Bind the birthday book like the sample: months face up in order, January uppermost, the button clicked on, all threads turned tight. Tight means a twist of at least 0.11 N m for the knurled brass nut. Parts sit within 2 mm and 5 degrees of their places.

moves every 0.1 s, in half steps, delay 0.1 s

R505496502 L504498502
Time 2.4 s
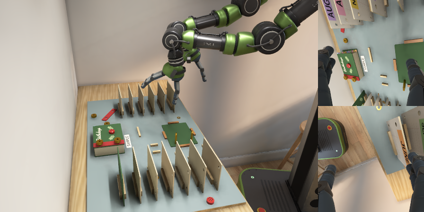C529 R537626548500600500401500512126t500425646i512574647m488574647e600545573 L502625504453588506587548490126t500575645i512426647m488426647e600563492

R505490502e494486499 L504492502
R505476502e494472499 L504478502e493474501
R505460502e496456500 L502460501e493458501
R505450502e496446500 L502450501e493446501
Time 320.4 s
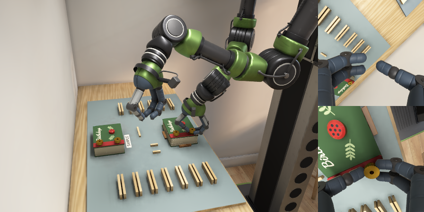C529 R534653472501600500594499465015t500482628i512515630m488514630e589577538 L491595401492598480441479422015t500517629i512484631m488484631e588572438

R502498500502646502500t500509495m500493497
R502498500500640500500i500493497
R502498502502608500500
R502498500502568498500t500507497i500495498m500495498
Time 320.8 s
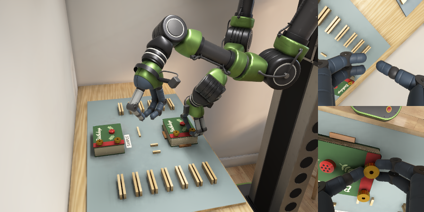C529 R534653472499600500534500406014t500483628i512515630m488513630e582574526 L491595401492598480441479422015t500517629i512484631m488484631e588572438

R502498500500522498500t500502499i500498499m500498499
R502498500500484500500t500499500i500501500m500501500
R502498500498436500500t500498500i500502500m500502500
R502498500500394500500t500498500i500502500m500503500
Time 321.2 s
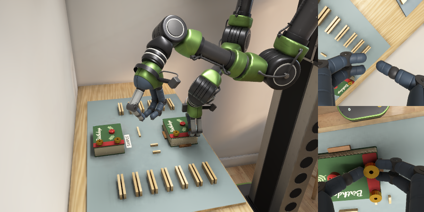C529 R534653472500600501523501403017t500481628i512516630m488514630e582574526 L491595401492598480441479422015t500517629i512484631m488484631e588572438

R502500502500366498500
R500498502500356500500i500501500
R500498502500356500500
R502498502500356502500i500502500m500503500
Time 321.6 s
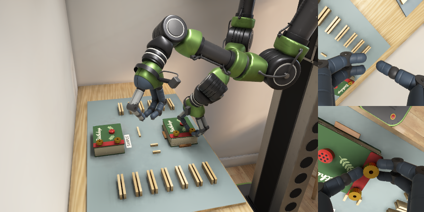C529 R534653471501600500586499448021t500479628i512518630m488516630e589577538 L492595401492598480441479422015t500517629i512484631m488484631e588572438

R502500502500360502500t500501500
R502500502498366502500t500501501i500498500m500498500
R500498500498394502500t500504501i500496500m500496500
R500496500498428502500t500499501
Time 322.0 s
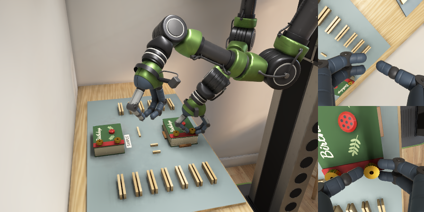C529 R534653471500600502596499529021t500480629i512518630m488517630e595578549 L491595401492598480441479422015t500517629i512484631m488484631e588572438

R500498500498462502500i500496500m500501500
R500498500498482500500t500503498i500498499m500498499
Rt500508496i500496498m500495498
Rm500495498
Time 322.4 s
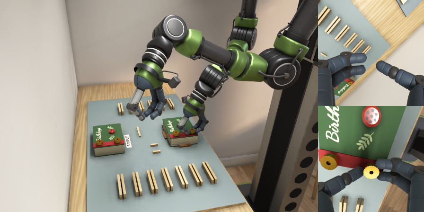C529 R534653471500600501586500552018t500481629i512516631m488516630e596578550 L492595401492598480441479422015t500517629i512484631m488484631e588572438

Ri500495497
R502498502500502500500t500506497m500495498
R502498502500510500500i500494497
R502498502500524500500
